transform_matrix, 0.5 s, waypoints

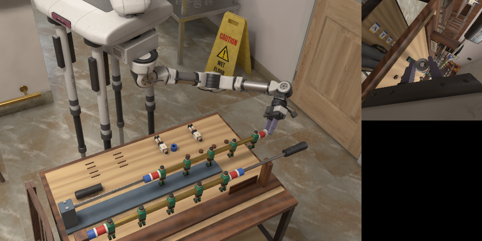R 809 218 119, 22 -84 -50, 67 -24 71, 33. Base. Camera 1338 -1047 1371, -47 57 -68, 75 66 4
matrix: 0.714 0.666 0.218 0.809 0.485 -0.244 -0.840 0.218 -0.506 0.705 -0.497 0.119; gripper: 0.033
base: 0.000 0.000 0.000

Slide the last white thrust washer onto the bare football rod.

matrix: 0.714 0.666 0.218 0.804 0.485 -0.244 -0.840 0.204 -0.506 0.705 -0.497 0.118; gripper: 0.047
